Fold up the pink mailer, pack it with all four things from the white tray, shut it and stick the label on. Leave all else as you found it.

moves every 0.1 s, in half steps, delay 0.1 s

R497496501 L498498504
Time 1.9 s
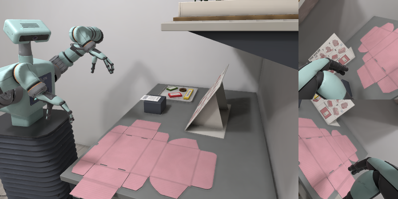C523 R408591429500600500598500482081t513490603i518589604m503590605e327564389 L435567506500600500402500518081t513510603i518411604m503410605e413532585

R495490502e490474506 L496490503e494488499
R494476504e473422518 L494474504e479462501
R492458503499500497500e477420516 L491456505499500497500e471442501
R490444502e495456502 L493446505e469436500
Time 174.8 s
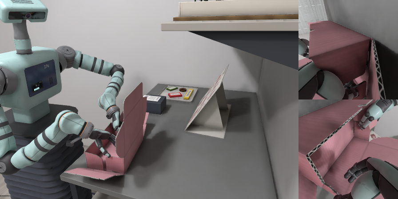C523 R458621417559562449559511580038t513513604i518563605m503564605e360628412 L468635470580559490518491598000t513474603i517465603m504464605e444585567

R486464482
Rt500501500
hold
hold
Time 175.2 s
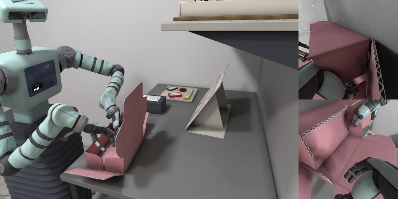C523 R456614413559563449559511580036t512515604i518563605m503564605e362626408 L468635470580559490518491598000t513474603i517465603m504464605e444585567

hold
Lt503467483i498517489m502515488
R496498500
hold
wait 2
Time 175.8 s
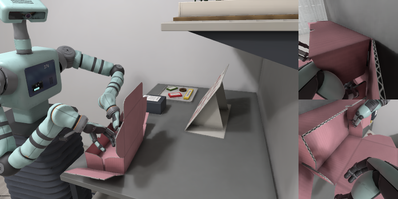C523 R456614413559562448559511580036t512515604i518563605m503564605e362626408 L468635470580559490518491598000t513474603i517465603m504465604e444585567

R494494490514496509500t500494500i500506500m500506500
R488490483524492518500
R488488479527492522500e523480471
R488488479528492520500e521478470
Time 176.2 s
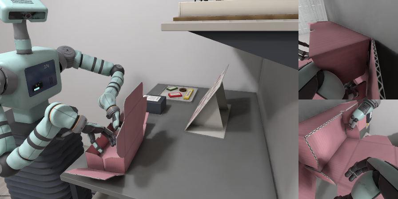C523 R454613411554573458555507583046t512510604i518568605m503569605e364624405 L468635470580559490518491598000t513474603i517465603m504465604e444585567

R487488481528492520500e516476461
R485488480528492520500e512472457
R488488479528492520500e509470458
R488490479528490520500e508468460
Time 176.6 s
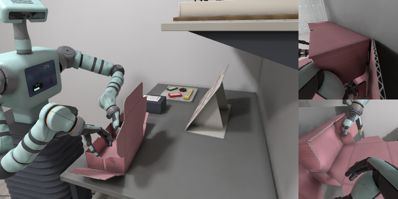C523 R451612407543588479549497587048t512509604i518569605m503569605e367619397 L468635470580559490518491598000t513474603i517465603m504465604e444585567

R487490481529490523500e507470461
R487490481529492523500
R487490481528492520500
R487490481528492520500
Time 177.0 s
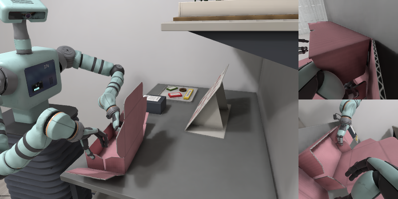C523 R448610403528596501545486588048t512509604i518569605m503569605e369612388 L468635470580559490518491598000t513474603i517465603m504465604e444585567

R488492479528492520500
R487494476527494517500
R480496468525504508500
R472502458521516497500
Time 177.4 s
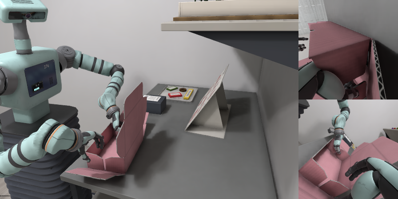C523 R445609398515596523543473586048t512509604i518569605m503569605e369606382 L468635470580559490518491598000t513474603i517465603m504465604e443585567

R466506450518524491500e455528510
R465506448517528488500e456534517
R466508446518528486500
R468508451515526487500
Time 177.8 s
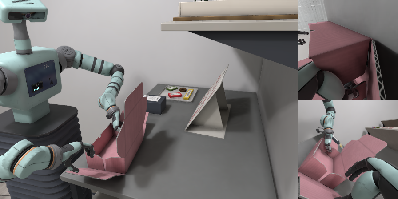C523 R439611387526591533556458572048t512509604i518569605m503569605e359611383 L468635470580559490518491598000t513474603i517465603m504465604e443585567

R479504470508516493500
hold
R499498502500500500500
hold
